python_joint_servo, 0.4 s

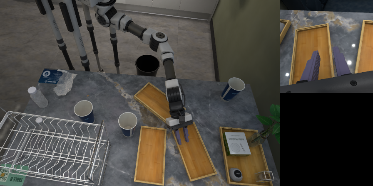R joints -10 86 85 62 114 46 -23, 995 -321 870, 63 -42 -65, -56 -83 -1, 27. Torso joints 546. Base. Camera 978 -682 1704, -30 45 -84, 80 60 4
arm.servo_j([-0.182, 1.500, 1.481, 1.074, 1.988, 0.801, -0.409])
arm.gripper.move(0.027)
torso.move(0.546)
base.move(0.000, 0.000, 0.000)

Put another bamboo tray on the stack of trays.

arm.servo_j([-0.069, 1.497, 1.441, 0.866, 1.876, 0.763, -0.204])
